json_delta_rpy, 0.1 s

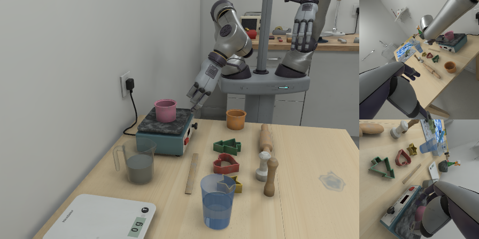R 658 -419 149, -35 -49 -80, 93 -28 -24, 21, tips 16 21 137, 25 80 138, 5 36 99, -11 30 88. L 464 -10 302, 0 0 -100, -91 42 0, 106, tips 17 12 136, 28 -115 137, 5 -116 138, -18 -116 134. Camera 1600 -467 514, -91 0 -42, 1 100 -2

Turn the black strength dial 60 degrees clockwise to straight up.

{"right": {"position": {"x": 0.2, "y": 4.2, "z": -8.3}, "rotation": {"roll": -2.1, "pitch": 3.5, "yaw": 0.8}}}
